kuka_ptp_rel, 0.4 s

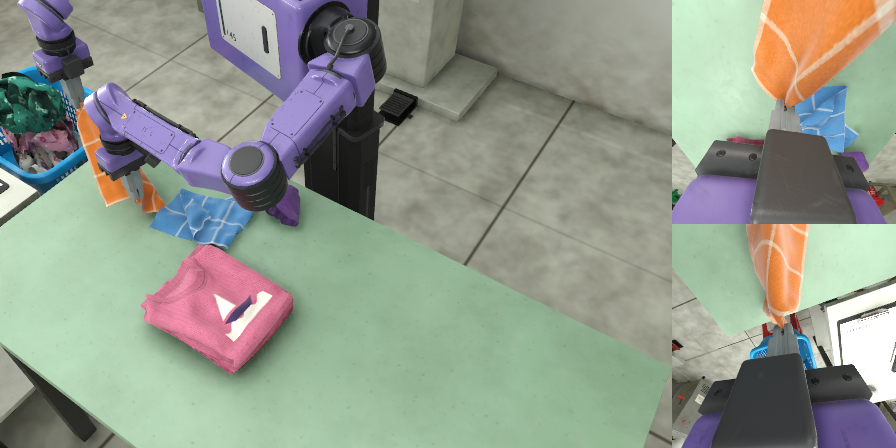R joints 71 63 115 124 -53 -123 6, 428 -222 1015, 5 1 -100, 99 9 6, 2. L joints 75 17 92 98 -74 -108 31, 440 -20 903, 6 1 -100, -99 -9 -6, 2. Torso joints 783. Base. Camera 720 919 1835, -43 -48 -76, -74 67 0

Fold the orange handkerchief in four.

R: PTP_REL {A1 -6.69, A2 -0.87, A3 3.83, A4 -2.47, A5 -10.32, A6 5.85, A7 -8.74}
R: GRIP(0.0)
L: PTP_REL {A1 0.47, A2 -0.15, A3 -1.80, A4 0.63, A5 -4.81, A6 0.86, A7 2.99}
L: GRIP(0.0)
SET_torso({t1 2.4})
